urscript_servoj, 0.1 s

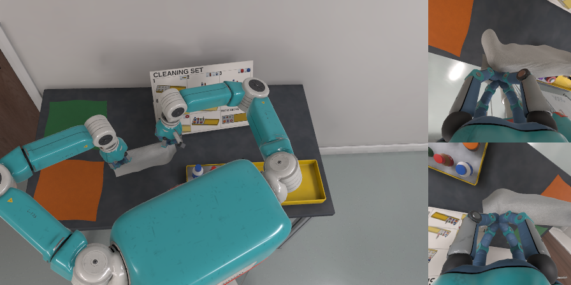R joints 73 35 -54 114 86 -100 44, 370 -65 1073, 0 13 -99, 71 70 9, 0, tips 0 -9 120, 6 0 118, 0 4 117, -7 0 119. L joints 94 51 -81 117 -79 74 38, 373 100 1074, -1 -14 -99, 70 -71 9, 0, tips 0 6 118, 8 0 119, 0 -6 118, -4 0 117. Torso joints 521. Base. Camera -194 159 2167, 39 -29 -87, -48 -87 8
servoj([1.2730, 0.6068, -0.9358, 1.9815, 1.4963, -1.7392, 0.7760]) # right
rq_move(255) # right
set_thumb([0.000, -0.009, 0.120]) # right
set_index([0.006, 0.000, 0.118]) # right
set_middle([0.000, 0.004, 0.117]) # right
set_ring([-0.007, 0.000, 0.119]) # right
servoj([1.6382, 0.8833, -1.4069, 2.0413, -1.3865, 1.2900, 0.6705]) # left
rq_move(255) # left
set_thumb([0.000, 0.006, 0.118]) # left
set_index([0.008, 0.000, 0.119]) # left
set_middle([0.000, -0.006, 0.118]) # left
set_ring([-0.004, 0.000, 0.117]) # left
set_torso([0.521])
set_base([0.000, 0.000, 0.0000])

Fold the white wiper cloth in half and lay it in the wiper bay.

servoj([1.2726, 0.6061, -0.9366, 1.9830, 1.4950, -1.7392, 0.7786]) # right
set_thumb([0.000, 0.017, 0.099]) # right
set_index([-0.026, 0.000, 0.086]) # right
set_middle([0.000, -0.025, 0.087]) # right
set_ring([0.027, 0.000, 0.085]) # right
set_thumb([0.000, -0.015, 0.100]) # left
set_index([-0.026, 0.000, 0.085]) # left
set_middle([0.000, 0.025, 0.087]) # left
set_ring([0.024, 0.000, 0.089]) # left
set_base([0.000, 0.000, -0.0002])
